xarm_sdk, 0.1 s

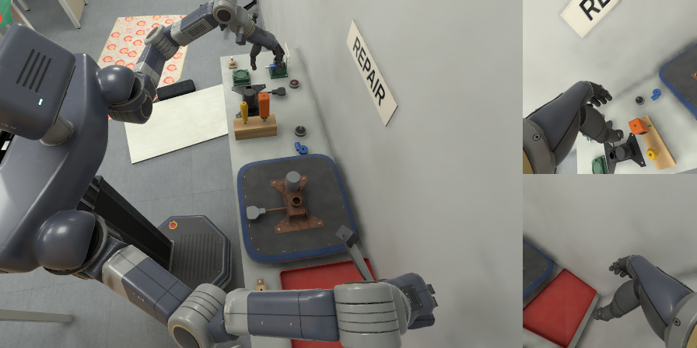R 683 -323 468, 0 0 -100, 98 21 0, 88, tips 15 -4 124, 21 99 126, 4 99 125, -12 99 122, -28 99 105. L 488 434 377, 0 0 -100, -99 -14 0, 66, tips 15 -6 125, 21 -87 126, 4 -88 125, -12 -88 122, -27 -88 110. Base. Camera 460 -374 1039, 0 49 -87, 100 -3 -2
right.set_servo_cartesian([682.9, -323.1, 467.6, 179.9, 0.1, 102.1])
right.set_gripper_position(780)
right.move_thumb(15.2, -4.4, 124.2)
right.move_index(21.0, 98.6, 125.5)
right.move_middle(4.0, 98.8, 125.3)
right.move_ring(-12.4, 99.1, 121.6)
right.move_little(-28.3, 99.2, 105.1)
left.set_servo_cartesian([487.7, 433.5, 377.3, 179.9, -0.1, -81.9])
left.set_gripper_position(584)
left.move_thumb(14.6, -6.5, 124.8)
left.move_index(21.0, -87.3, 125.8)
left.move_middle(4.1, -87.6, 125.4)
left.move_ring(-12.4, -88.3, 121.6)
left.move_little(-26.9, -87.5, 109.7)
base.move(0.0, 0.0, 0.0)

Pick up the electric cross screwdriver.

right.set_servo_cartesian([682.1, -323.2, 445.6, 179.9, 0.1, 102.1])
right.set_gripper_position(779)
right.move_thumb(15.2, -4.5, 124.2)
right.move_middle(4.0, 98.7, 125.3)
right.move_ring(-12.5, 99.2, 121.7)
right.move_little(-28.2, 99.2, 105.5)
left.set_servo_cartesian([487.2, 433.2, 355.5, 179.9, 0.0, -81.8])
left.set_gripper_position(585)
left.move_thumb(14.7, -6.2, 124.8)
left.move_index(21.0, -87.5, 125.8)
left.move_middle(4.1, -88.0, 125.4)
left.move_ring(-12.5, -88.1, 121.6)
left.move_little(-27.0, -90.2, 108.9)
